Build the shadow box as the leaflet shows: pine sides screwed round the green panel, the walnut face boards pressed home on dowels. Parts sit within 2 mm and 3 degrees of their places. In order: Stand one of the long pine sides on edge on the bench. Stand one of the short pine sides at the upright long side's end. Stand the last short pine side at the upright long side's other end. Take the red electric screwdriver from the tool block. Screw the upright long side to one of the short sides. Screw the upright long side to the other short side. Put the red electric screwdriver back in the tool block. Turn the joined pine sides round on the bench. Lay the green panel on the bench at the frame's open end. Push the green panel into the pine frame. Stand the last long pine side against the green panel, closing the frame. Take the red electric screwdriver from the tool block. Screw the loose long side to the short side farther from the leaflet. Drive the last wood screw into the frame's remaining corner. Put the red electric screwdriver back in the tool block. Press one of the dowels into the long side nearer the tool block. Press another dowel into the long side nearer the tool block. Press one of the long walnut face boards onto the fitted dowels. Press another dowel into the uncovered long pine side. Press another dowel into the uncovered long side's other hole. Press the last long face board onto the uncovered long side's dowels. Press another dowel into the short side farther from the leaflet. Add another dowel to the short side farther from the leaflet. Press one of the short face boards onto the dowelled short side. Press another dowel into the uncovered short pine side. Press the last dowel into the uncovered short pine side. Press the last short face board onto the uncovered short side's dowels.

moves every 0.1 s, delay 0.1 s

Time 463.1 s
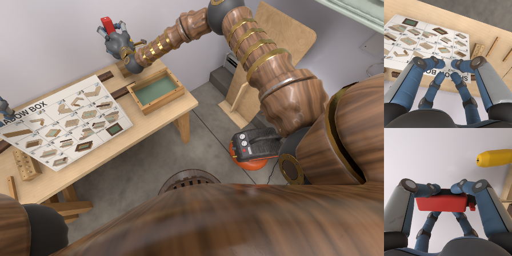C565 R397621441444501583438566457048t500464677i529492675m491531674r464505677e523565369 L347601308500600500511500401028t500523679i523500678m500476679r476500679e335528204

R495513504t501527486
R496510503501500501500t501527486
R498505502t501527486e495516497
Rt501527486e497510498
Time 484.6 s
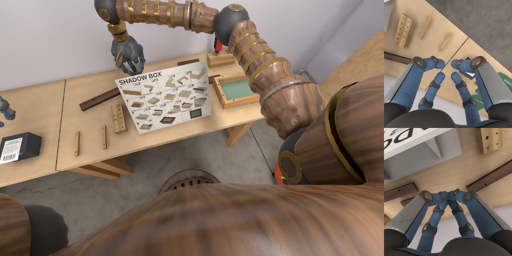C565 R435639396500600500434499575002t500490679i510500679m500512679r488500679e541570373 L347601309500600500511500401028t500523679i523500678m500476679r476500679e335529205

R550498516500503500500e540501504
R550498515499503500500e540501502
R551499515499503500500e540502500
R550498516500503499500
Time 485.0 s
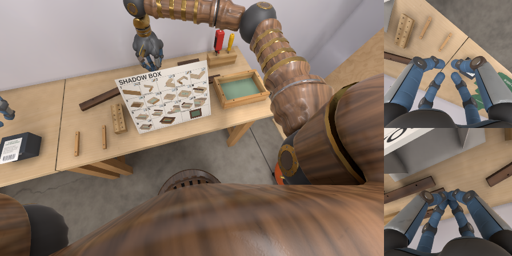C565 R457638403499600500437500578002t500490679i510500679m500512680r488500679e561570374 L346601308500600500511500401028t500523679i523500678m500476679r476500679e335528204

R550498516500503499500
R550499515499503500500t501510494m500484490r513500493e538501495
R550499516499503500500t501510494e536500494
R550499515500502499500t501510494e536500492
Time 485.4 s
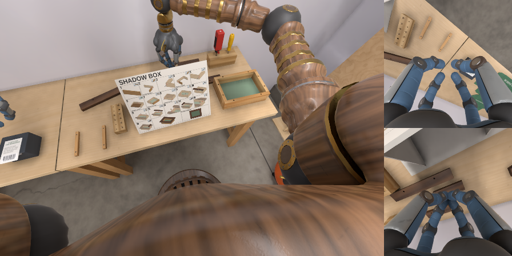C565 R476638410499600500440500580002t500490679i510500679m500512679r488500679e575571372 L346601308500600500511500401028t500523679i523500678m500476679r476500679e335528204

R551499515500503499500t501511494e535499491
R551498515500503500500t501511494e534500490
R551499514500503500500t501511494m499483490e533500489
R551500512500504499500t502511494
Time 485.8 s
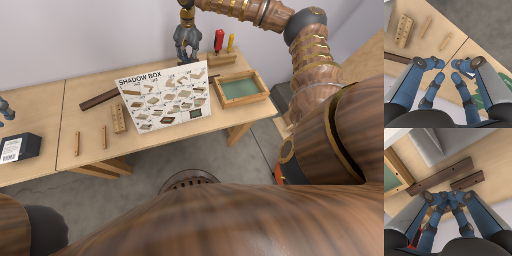C565 R498638417499600500444500583001t500490679i510500679m500512679r488500679e591570368 L346601308500600500511500401028t500523679i523500678m500476679r476500679e334528204

R551500511500505499500t502511494
R552501510500505500500t502511494e530501486
R553502508500505500500t502511493e531500484
R552502507500505500500t502511493i491500495e530501483
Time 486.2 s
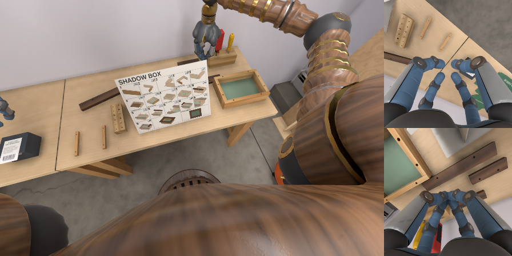C565 R521638422500600500449500586001t500491679i510500679m500512679r488500679e606571361 L346601308500600500511500401028t500523679i523500678m500476679r476500679e334528204

R552502506500505500500t502511494e526503484
R552502505500506499500t502511494e525503483
R552503504500506499500t502511494e525501482
R553504503500506500500t502511494e525502481
